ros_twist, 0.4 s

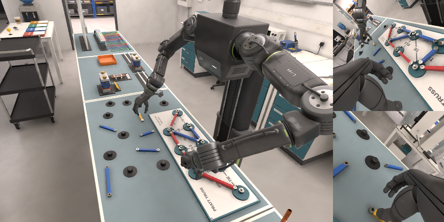R 382 -205 68, 0 1 -100, 100 4 0, 31, tips 13 18 105, 20 61 105, 5 61 105, -9 34 56, -18 33 50. L 343 328 143, 0 -1 -100, 3 100 -1, 43, tips 12 -11 104, 20 -68 106, 5 -67 105, -8 -34 56, -18 -33 50. Base. Camera 639 757 737, -33 -77 -55, -93 37 3

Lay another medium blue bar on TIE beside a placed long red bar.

right_twist: {linear: {x: -0.002, y: -0.067, z: -0.032}, angular: {x: 0.01, y: 0.01, z: -0.03}}
right_gripper: {position: 0.031}
right_thumb: {thumb_x: 0.000, thumb_y: 0.000, thumb_z: 0.000}
right_index: {index_x: 0.000, index_y: 0.000, index_z: 0.000}
right_middle: {middle_x: 0.000, middle_y: 0.000, middle_z: 0.000}
right_ring: {ring_x: 0.000, ring_y: 0.000, ring_z: 0.000}
right_little: {little_x: 0.000, little_y: 0.000, little_z: 0.000}
left_twist: {linear: {x: 0.000, y: -0.001, z: 0.000}, angular: {x: 0.00, y: 0.00, z: 0.00}}
left_gripper: {position: 0.043}
left_thumb: {thumb_x: 0.000, thumb_y: 0.000, thumb_z: 0.000}
left_index: {index_x: 0.000, index_y: 0.000, index_z: 0.000}
left_middle: {middle_x: 0.000, middle_y: 0.000, middle_z: 0.000}
left_ring: {ring_x: 0.000, ring_y: 0.000, ring_z: 0.000}
left_little: {little_x: 0.000, little_y: 0.000, little_z: 0.000}
cmd_vel: {linear: {x: 0.000, y: 0.000}, angular: {z: 0.000}}
